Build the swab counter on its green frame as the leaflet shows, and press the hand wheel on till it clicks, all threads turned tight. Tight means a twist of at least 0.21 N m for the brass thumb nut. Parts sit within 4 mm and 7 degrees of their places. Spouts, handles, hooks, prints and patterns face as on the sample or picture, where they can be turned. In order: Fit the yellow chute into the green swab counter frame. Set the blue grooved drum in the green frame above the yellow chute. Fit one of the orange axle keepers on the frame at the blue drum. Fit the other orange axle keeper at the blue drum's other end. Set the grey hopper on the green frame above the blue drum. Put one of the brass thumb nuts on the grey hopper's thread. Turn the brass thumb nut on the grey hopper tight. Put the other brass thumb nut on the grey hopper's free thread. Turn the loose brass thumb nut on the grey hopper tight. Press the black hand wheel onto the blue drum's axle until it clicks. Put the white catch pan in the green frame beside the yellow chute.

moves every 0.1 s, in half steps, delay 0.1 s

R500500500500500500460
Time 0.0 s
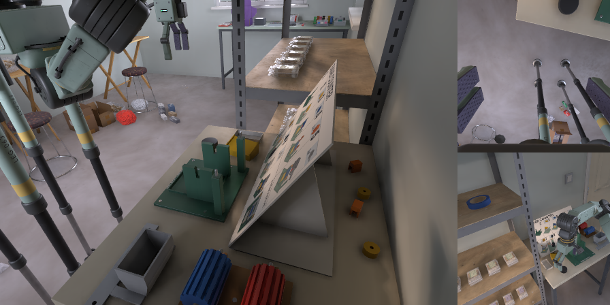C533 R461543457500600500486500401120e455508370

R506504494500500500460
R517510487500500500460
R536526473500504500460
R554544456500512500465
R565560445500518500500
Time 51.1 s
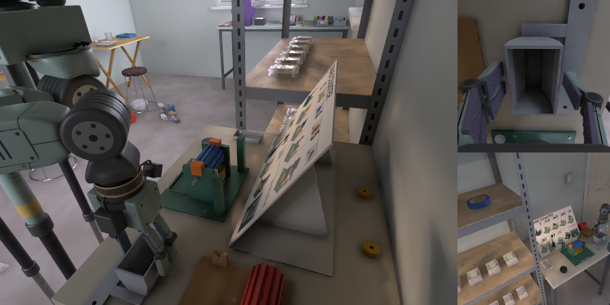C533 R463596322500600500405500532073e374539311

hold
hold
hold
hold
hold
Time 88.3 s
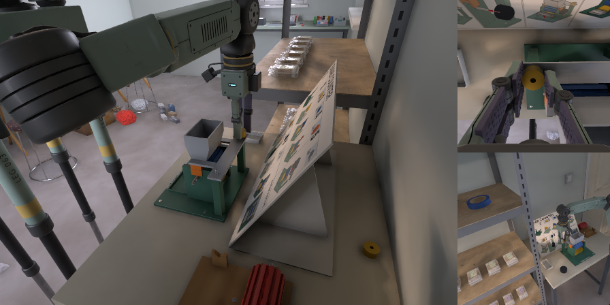C533 R507574392500600500456500410026e457521318

R501498498500624500500e498498499
R501498498500620500500e500500500
R501498498500622500500e501504498
R501498498498624499500e499496502
R501498498497622501500e504502501
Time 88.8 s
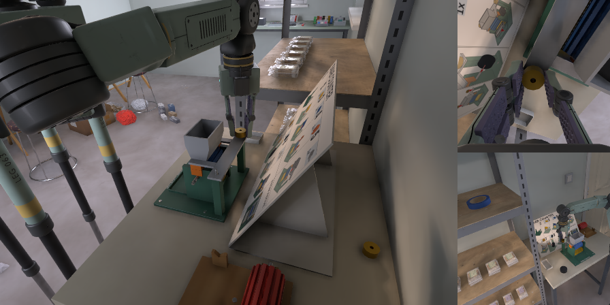C533 R507574393500600501400500500026e456519318

R499498497499622502500e500500500
R499498497500624500500e499502497
R499498497500624500500e496492501
R499498497499624502500e499494502
R499498497499624502500e500500500
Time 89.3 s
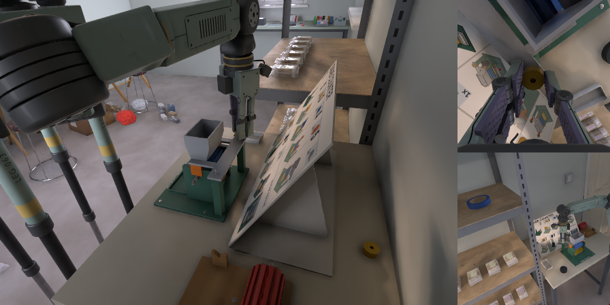C533 R507575393501600501455500589026e456519318

R497498497499624502500e499498502
R497498497499620502500e502504501
R497498497499622502500e498498499
R497498497499622502500e502502501
R497498497499620502500e502502501
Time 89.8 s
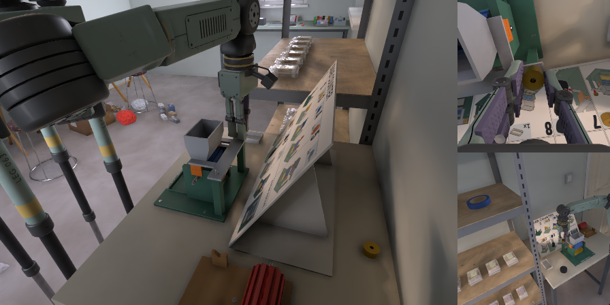C533 R507575393500600500560499580026e456518318

R496498499499622502500e502500501
R496498499499624502500
R496498499499616502510e485460512
R496498499499574502500
R498498499499530502500
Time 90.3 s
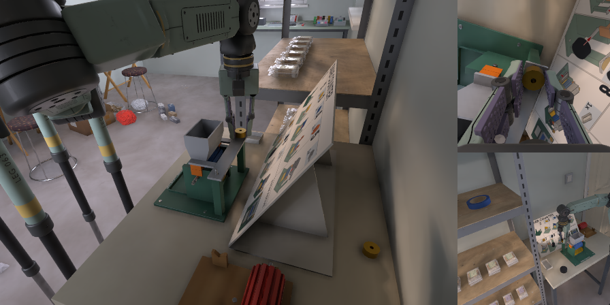C533 R507575393500600500599500488029e454514319

hold
R500500500500492500500
R500500500500450500500
R500500500500406500500
R500500500500382500500e523556489
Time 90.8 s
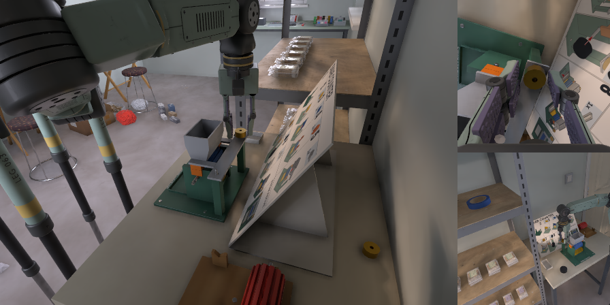C533 R507574392500600500600500505036e454514319

R500500500500376500500
R500500500500376500500
R500500500500380500500
R500500500500376500500e509520499
R500502500500376500500e506512500
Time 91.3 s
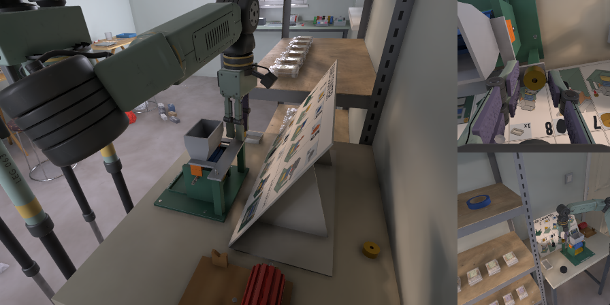C533 R507574392500600500540500592036e459528317

R500500500500378500500e500496500
R500500500500376500500e501504498
R500500500500380500500e499494502
R500500500500378500500e501506498
R500500500500378500500e496494499
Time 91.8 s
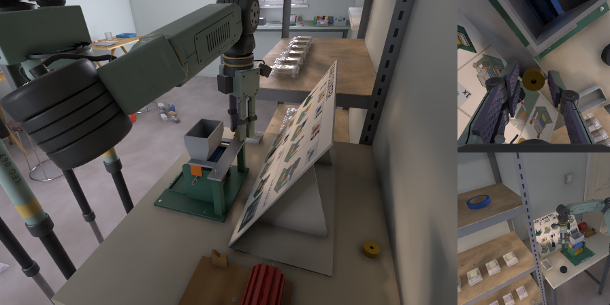C533 R507574392500600500445500583036e460529317

R500500500502376501500e498498499
R500500500500380500500e496492499
R500500500500376500500e502502501
R500500500500376500500e498498499
R500500500502378501500e500504500
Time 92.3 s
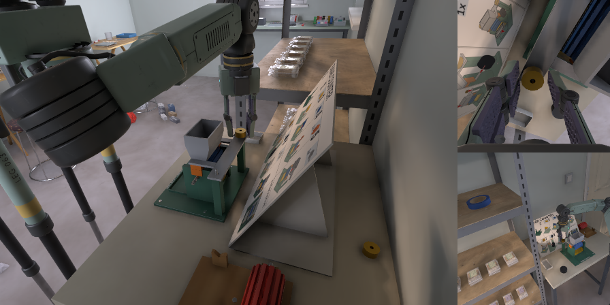C533 R507574392500600500403500477036e460528317

R500500500500378500500e498498499
R500500500500378500500e502502501
R500500500500376500500e500498500
R500500500500380500500e501504498
R500500500500378500500e498496499
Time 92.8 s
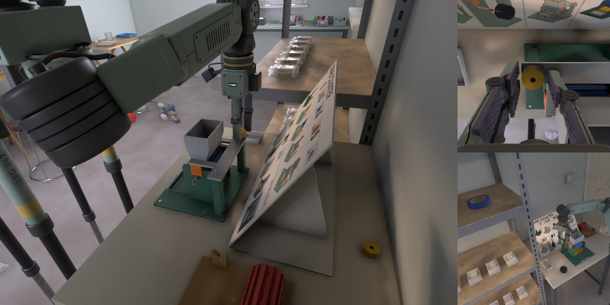C533 R507574392500600500466500406036e460528317

R500500500500378500500
R500500500500378500500
R500500500502386501482
R500500500500428500500
hold
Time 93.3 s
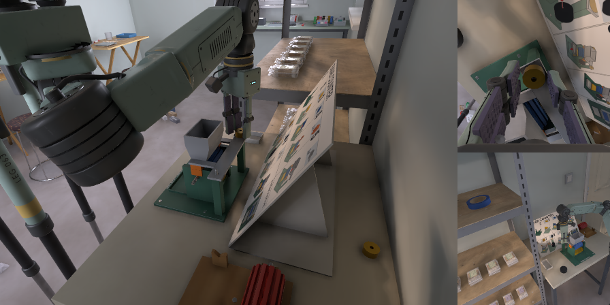C533 R507574392500600500568500426034e462535317

R500500500500496500500
hold
hold
hold
hold
R499500502500548500500e490474498
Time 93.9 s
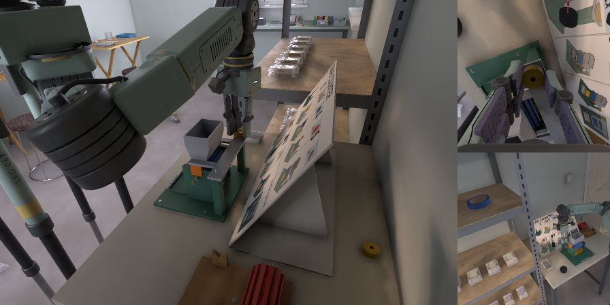C533 R507574392500600500576500435026e462536317

R499500502500598500500
R498500499499620502500
R498500499499624502500
R500500500500624500500
R500500500500620500500
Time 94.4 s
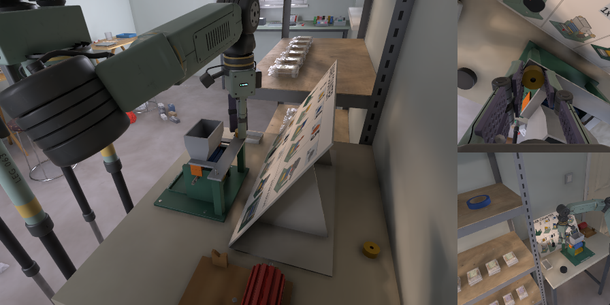C533 R507574392500600500520500402026e459527317

R500500500500624500500e483458506
R500500500500622500500e492476505
R500500500497622501500e497490501
R501500498499624502500e499494502
R501500498500620500500e500502500
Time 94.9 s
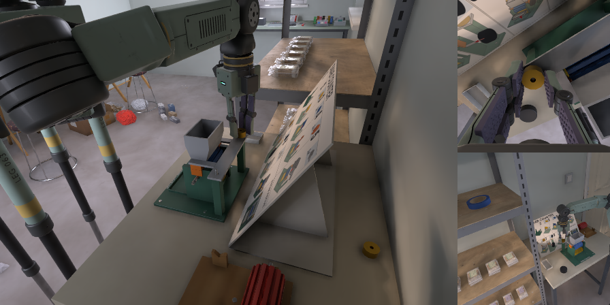C533 R507574393500600500415500448026e456519318

R501500498498620499500e499496502
R501500498497620501500e504502501
R501500498499624502500e500500500
R499500497500624500500e500502500
R499500497500622500500e501506498
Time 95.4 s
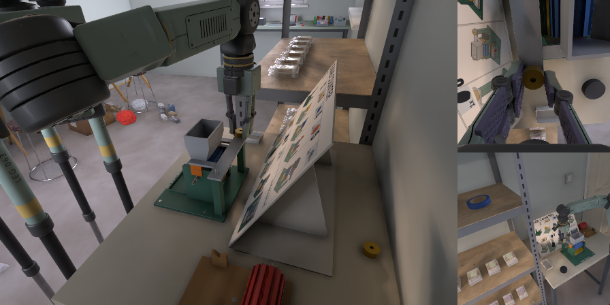C533 R507574393500600500415500553026e456518318

R499500497499624502490e500500500
R499500497499622502500e499496502
R499500497499622502500e497492501
R497500497499622502500e501504498
R497502497499622502500e500500500
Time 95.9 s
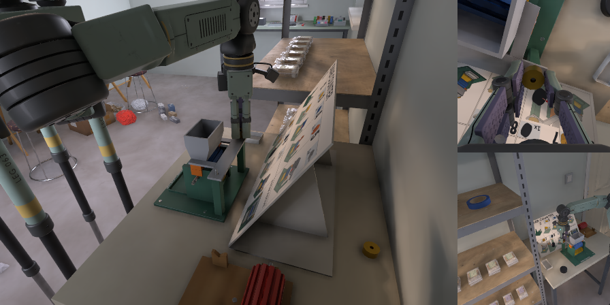C533 R507574393500600501509499600026e455518318

R497502497499622502500e502504501
R497502497499624502500e502502501
R497502497499620502500e500500500
R496502499499622502500
R496502499499614502510e486462510
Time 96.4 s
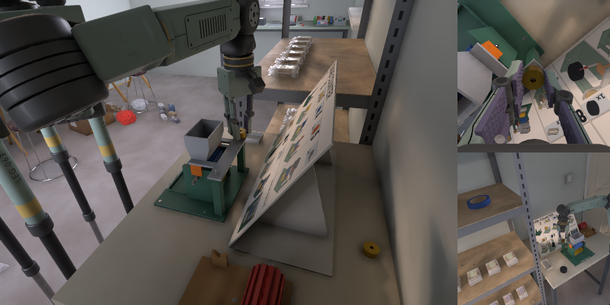C533 R507574393501600500593499536025e455518318

R496502499499574502500
R496500499499528502500
hold
R500500500500492500500
R502500501500452500500
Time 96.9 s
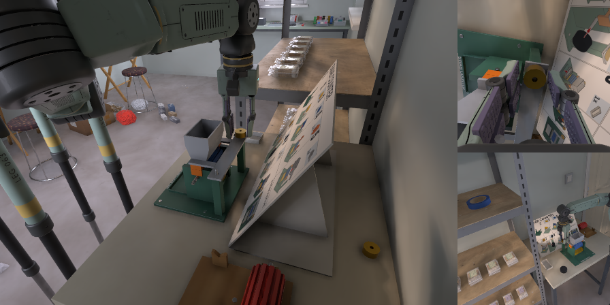C533 R507575392500600500598500482036e453513319

R502500501500408500500
R500500500500386500500e521554489
R500502500500384500500
R500500500500380500500
R500500500500382500500
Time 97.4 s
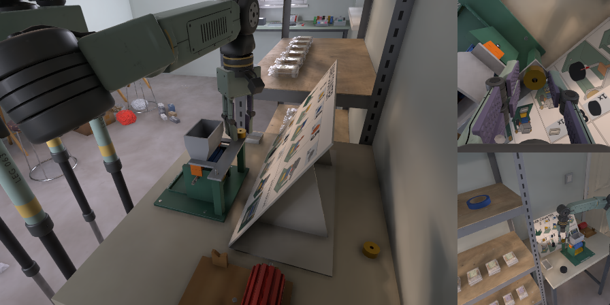C533 R507575392500600500583500555036e457523317

R500500500500382500500e511524500
R500502500500384500500e506514500
R500500500500384500500e499494502
R500500500500380500500e502502501
R500500500500382500500e498496499
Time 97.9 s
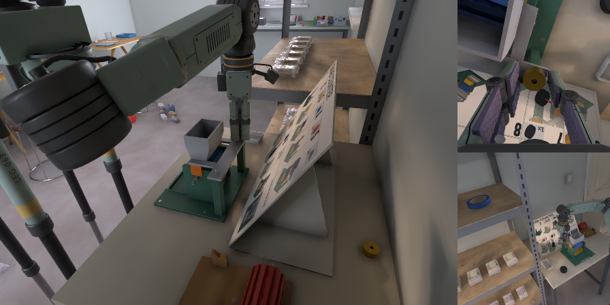C533 R507575392500600500492500600036e460528317

R500500500500382500500e502502501
R500500500500380500500e496492499
R500500500500382500500e502502501
R500500500500384500500e501504498
R500500500502384501500e500502500
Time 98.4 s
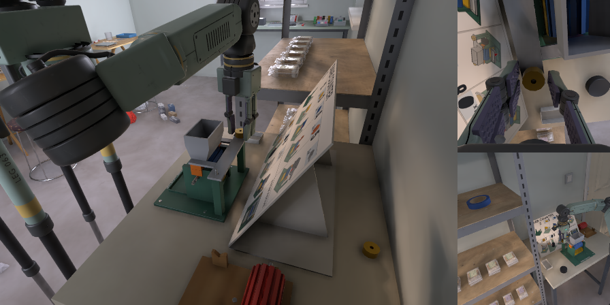C533 R507575392500600500408500540036e460528317

R500500500502382501500e498500499
R500500500500382500500e500500500
R500500500501384498500e499496502
R500500500500380500500e500498500
R500500500500382500500e500500500
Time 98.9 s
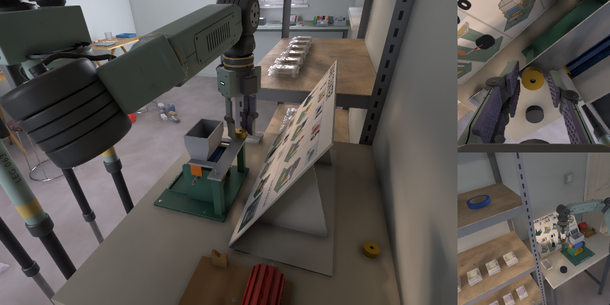C533 R507575392500600500421500439036e460528317

R500500500500392500476e498496499
R500500500500430500500
R500500500500472500500
hold
hold
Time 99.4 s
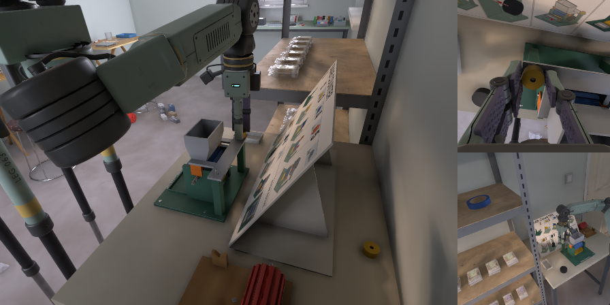C533 R507575392500600500483500401026e460528317

hold
hold
hold
hold
hold
R500500500500542500500
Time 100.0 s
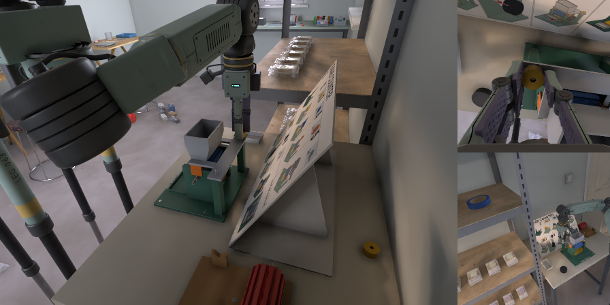C533 R507575392500600500483500401025e460528317

R500500500500584500500
R501500498500604500500
R501500498500606500500e478450507
R501500498500604500500e487468506
R501500498498608499500e495486502
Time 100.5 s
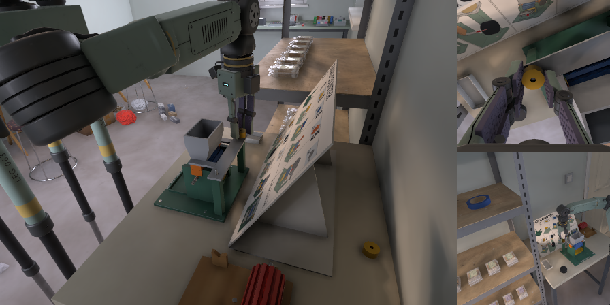C533 R507575393500600500432500426025e456520318

R501500498498606499500e500500500
R501500498498608499500e499498502
R501500496499606502500e500502500
R499500496499606502500e500500500
R499500496497606501500e497492501
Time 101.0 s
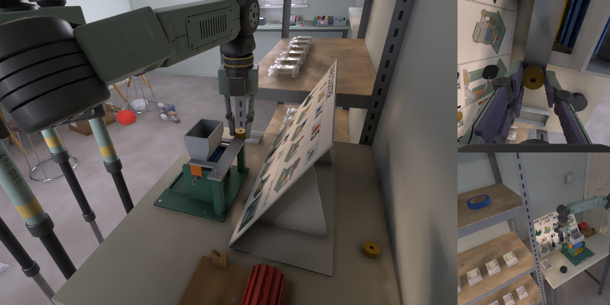C533 R507575393500600501403500523025e456519318

R499500497497606501500e500496500
R499500497497608501500e498496499
R497500497497604501500e501502498
R497500497497604501500e498498499
R497500497499600502500e501504498
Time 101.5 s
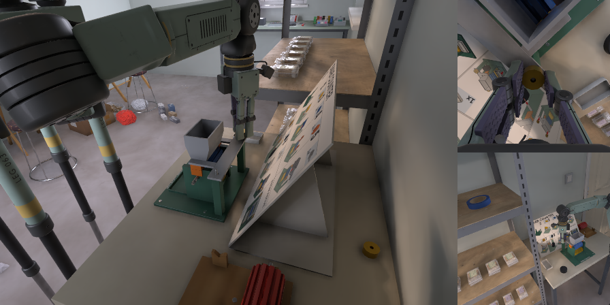C533 R507575393500600501463499593025e456519318

R497500497499580502500
R497500497499554502500
R497500497499542502500e495490502
R497500497497538501500e503506499
R497500497497524501500
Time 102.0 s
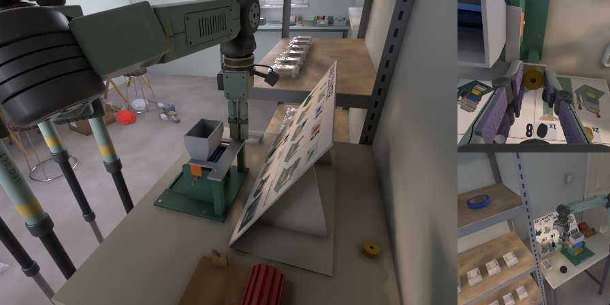C533 R507575393500600501526499596025e455517318

hold
hold
R497500497499512502500
R497500497499522502500
R497500497500518500500
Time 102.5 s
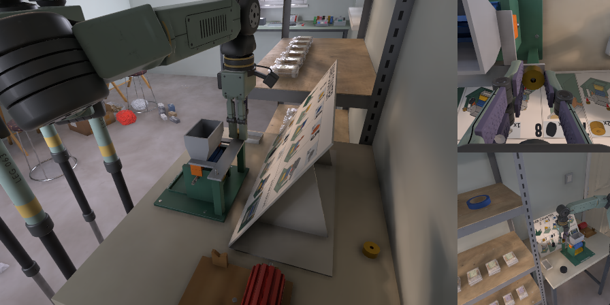C533 R507575393500600500538500592025e456518318

hold
R496500499
hold
R496500499499502502500
R496500499499512502500e507514498
R496500499499522502500e512528496
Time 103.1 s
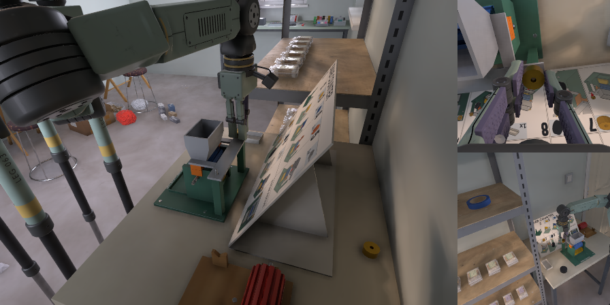C533 R507575393501600501546499589025e455517318

R496500499499518502500
hold
hold
R500500500500500500500
hold
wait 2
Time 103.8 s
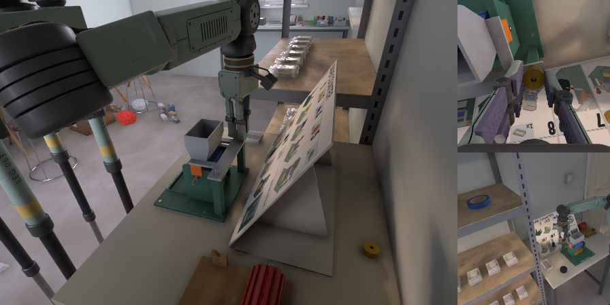C533 R507575392500600500555500584025e456520318

R500500500500500500510
hold
hold
hold
hold
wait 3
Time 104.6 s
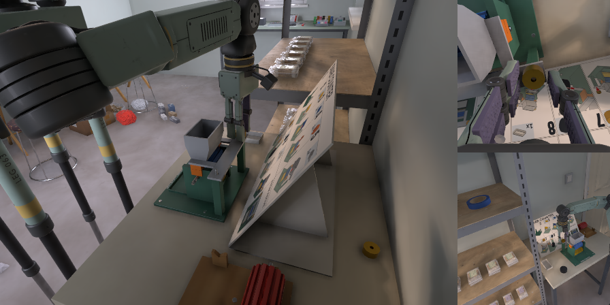C533 R507575392500600500555500584035e456520318

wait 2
R498482499
R496464499499498502500
R501442492497488501500
R505428485496476499500
R510430472494460498500
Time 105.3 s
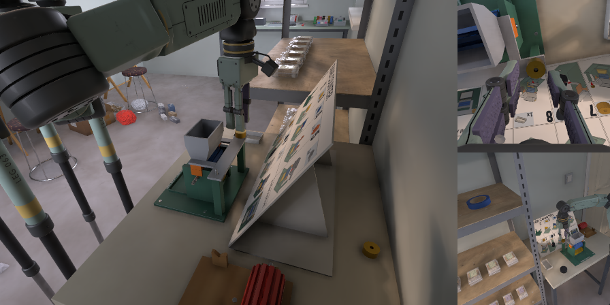C533 R507566391500600499550501587035e456517319

R512440460492446497500
R513452452492438497500
R513458447491436497500
R513464447489436496500e476492491
R515466446489434496500e472490490
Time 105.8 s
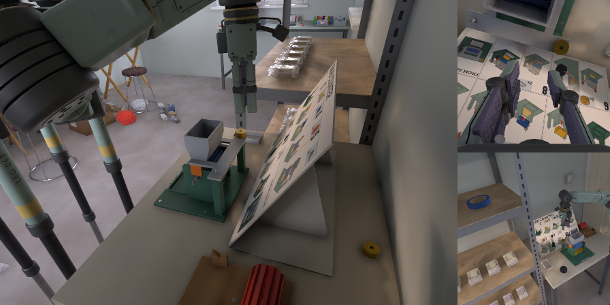C533 R511552380505600494501506600035e453517317

R516468444489434496500e467488490
R520468439489434496500e465490490
R523466436487432495500e472500488
R528466436488434493500e474500489
R538466431488436493500e473492492
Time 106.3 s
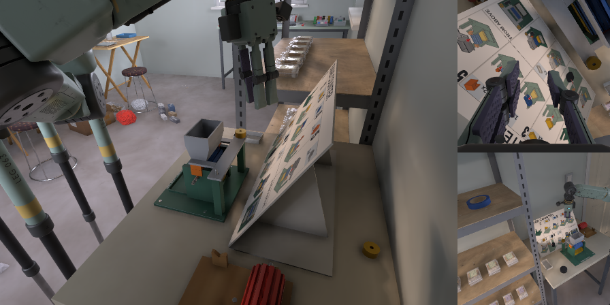C533 R515543364514598489445517582035e445515314

R546464425487438495500e485498495
R560464422489442496500
R573466422490448498500
R583476430494460500500
R586486438497470503500
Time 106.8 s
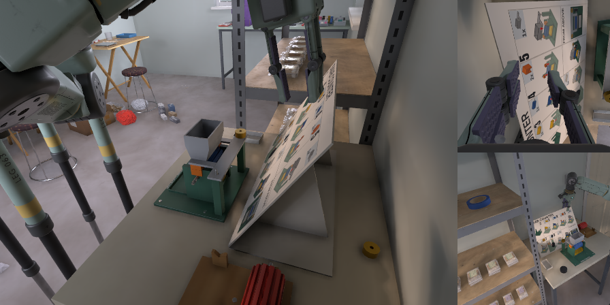C533 R530534345522597490413524543035e444516314

R584502450499480504500
R580520461500488506500
R568542472502494507500
R554562479502498507500
R543578486502502507500
